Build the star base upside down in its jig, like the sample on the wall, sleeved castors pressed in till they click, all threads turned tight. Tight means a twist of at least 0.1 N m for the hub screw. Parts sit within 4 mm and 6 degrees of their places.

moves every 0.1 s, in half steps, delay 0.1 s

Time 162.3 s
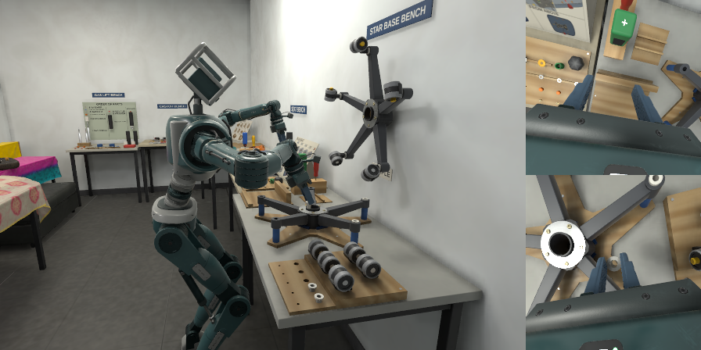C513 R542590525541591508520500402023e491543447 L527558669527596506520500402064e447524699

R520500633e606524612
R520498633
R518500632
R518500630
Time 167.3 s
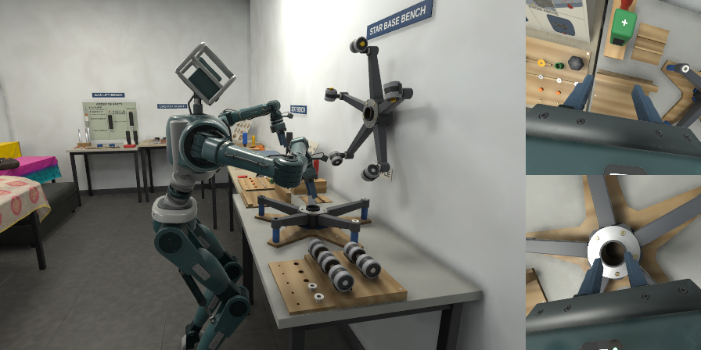C513 R549594549527596506520500402036e516550474 L527558669527596506520500402064e447524699

R480502367498500510500
R480502369496500509500
R480502369496500509500
R480502369498500510500
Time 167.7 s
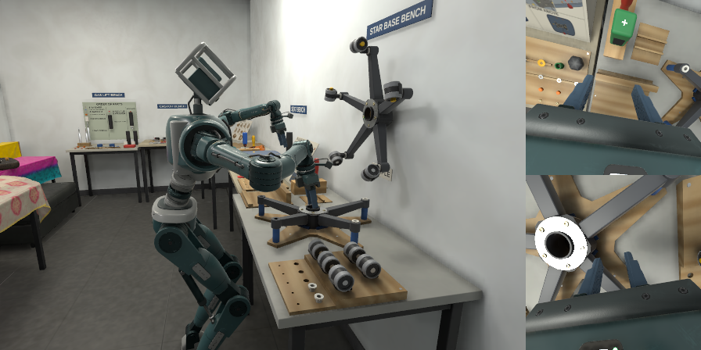C513 R545594521521598505520500402036e498546453 L527558669527596506520500402064e447524699

R482500370498500510500
R480502367498500510500
R480502369496500509500
R480500369496500509500
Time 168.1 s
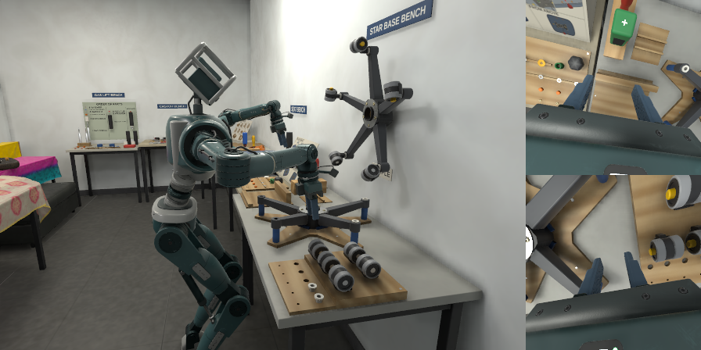C513 R540595494514599503520501402036e478540440 L527558669527596506520500402064e447524699

R482500370498500510500
R482502372498500510500e446482487
R480502369498500510500e453488492
R479504373496500507500
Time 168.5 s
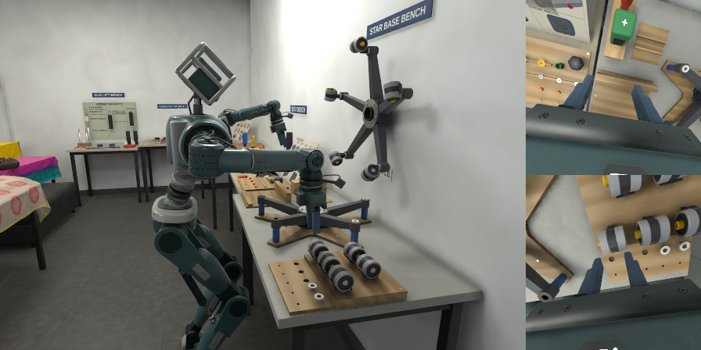C513 R536595466507600502520500402036e463534436 L527558669527596506520500402064e447524699

R481522382496500507500
R484544401498500508500
R491570435
R497584467498500502500
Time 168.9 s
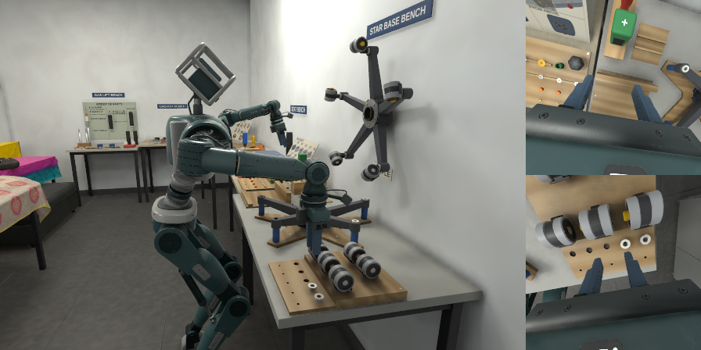C513 R532600441501600501520501402036e458532436 L527558669527596506520500402064e447524699

R500576490
R500554498
R500528500
R500510500
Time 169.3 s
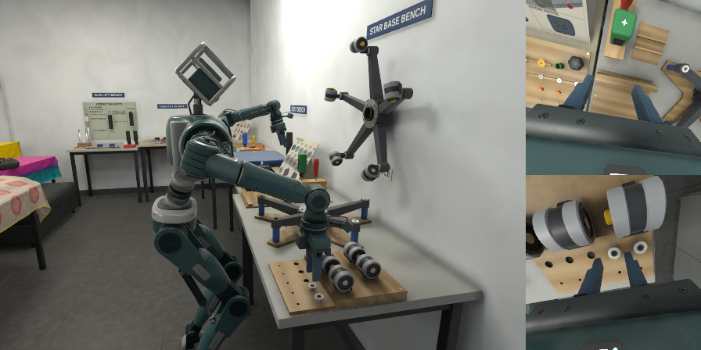C513 R532615437500600500520500402036e461533436 L527558669527596506520500402064e447524699

hold
hold
R500512500
R498524500500500502500
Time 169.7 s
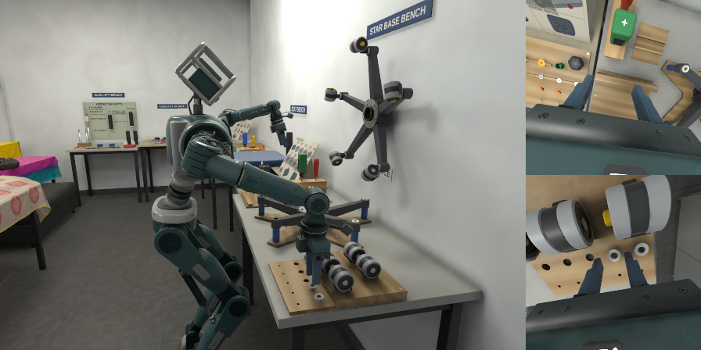C513 R532616437500600500520500402036e462534436 L527558669527596506520500402064e447524699

R498528500
R500522500500500500464
R500512498
hold
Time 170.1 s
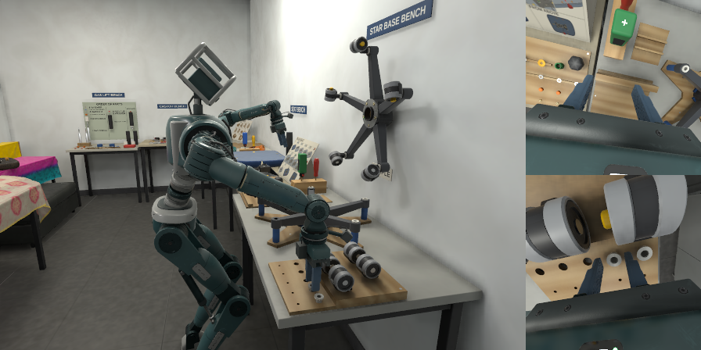C513 R532621437500600500520500402032e464535436 L527558669527596506520500402064e447524699

hold
R500498500
R500486500
R500470500
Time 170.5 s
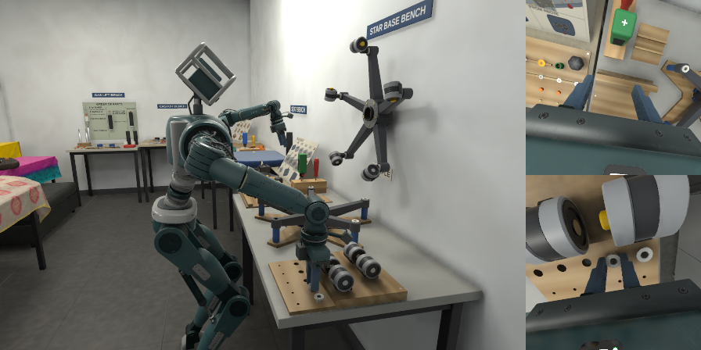C513 R532621436500600500520500402023e464535436 L527558669527596506520500402064e447524699

R500452500
R500438500
R499418504
R496406507e476494497
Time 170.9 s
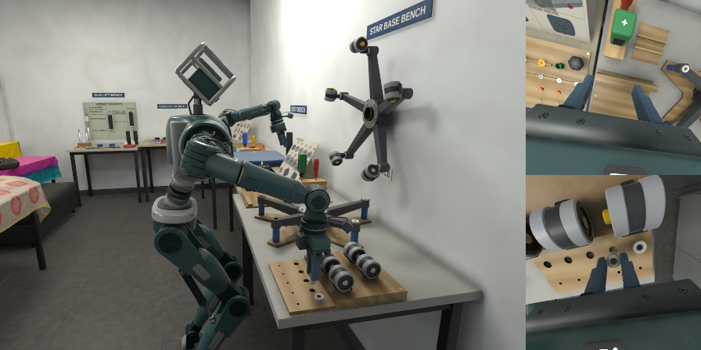C513 R532612436500600500520500402023e461533436 L527558669527596506520500402064e447524699

R491406533
R486422560
R477452591
R472482615
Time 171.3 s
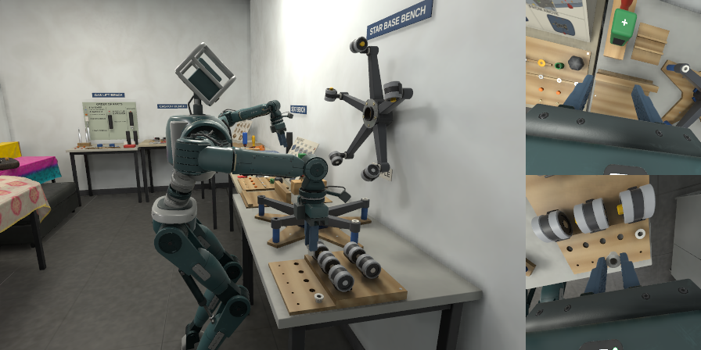C513 R530593443500600500520499402023e456531436 L527558669527596506520500402064e447524699

R470498625
R470500625
R470502627
R470502627
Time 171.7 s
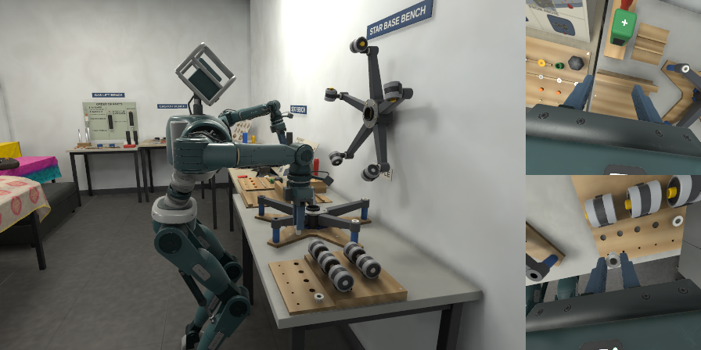C513 R524591468500600499520499402023e456531436 L527558669527596506520500402064e447524699

R470502627
R470502627
R470502627
R470500627502500500500e607536536
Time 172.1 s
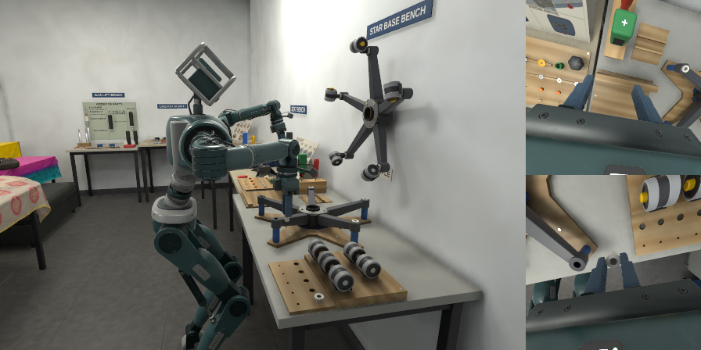C513 R517591495500600499520499402023e469536437 L527558669527596506520500402064e447524699

R470500627
R470500627
R468500626
R470500625
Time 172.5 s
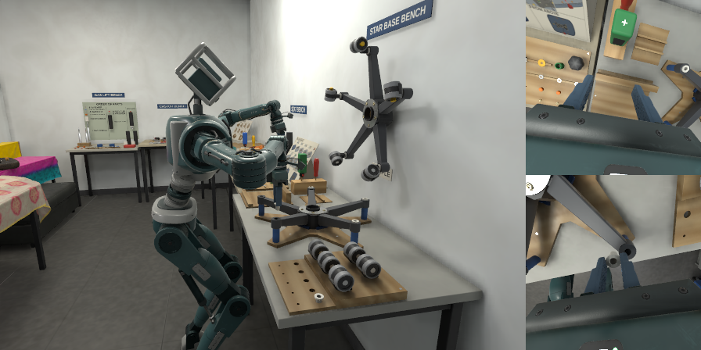C513 R511591521500600500520500402023e494544449 L527558669527596506520500402064e447524699

R468500624
R468500626e594512638
R468500626e579484643
R470498627e560484643
